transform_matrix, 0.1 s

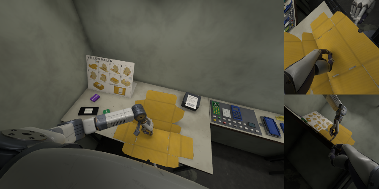R 189 -53 813, 60 26 -75, 69 31 66, 0, tips 33 78 95, 29 108 122, 5 40 64, -10 37 58, -22 38 55. L 377 102 895, -6 36 -93, -14 92 36, 0, tips 32 -78 95, 29 -108 121, 5 -40 64, -10 -38 58, -22 -38 54. Head 18 52. Camera 119 23 1641, 59 19 -79, 31 -95 0
right matrix: -0.405 0.687 0.603 0.189 0.914 0.308 0.263 -0.053 -0.005 0.658 -0.753 0.813; gripper: 0.000; thumb: 0.033 0.078 0.095; index: 0.029 0.108 0.122; middle: 0.005 0.040 0.064; ring: -0.010 0.037 0.058; little: -0.022 0.038 0.055
left matrix: -0.989 -0.138 -0.060 0.377 -0.150 0.922 0.358 0.102 0.006 0.363 -0.932 0.895; gripper: 0.000; thumb: 0.032 -0.078 0.095; index: 0.029 -0.108 0.121; middle: 0.005 -0.040 0.064; ring: -0.010 -0.038 0.058; little: -0.022 -0.038 0.054
head: 0.315 0.909

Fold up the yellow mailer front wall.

right matrix: -0.405 0.719 0.564 0.195 0.914 0.321 0.247 -0.054 -0.003 0.616 -0.788 0.837; thumb: 0.033 0.078 0.094; index: 0.029 0.111 0.121; middle: 0.005 0.040 0.065; ring: -0.010 0.037 0.059; little: -0.022 0.037 0.055
left matrix: -0.988 -0.138 -0.064 0.377 -0.152 0.910 0.385 0.104 0.005 0.391 -0.921 0.889; index: 0.029 -0.111 0.121
